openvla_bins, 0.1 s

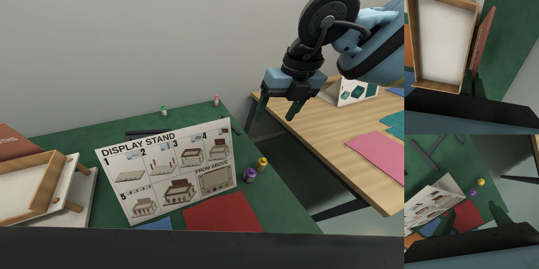R 200 -52 376, 0 67 74, 100 1 -1, 76. L -664 16 375, 1 67 74, -34 -70 63, 3. Base. Camera 1372, 0 -67 -74

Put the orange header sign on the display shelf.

128 128 128 128 128 128 175 128 127 127 128 128 128 1 128 128 128
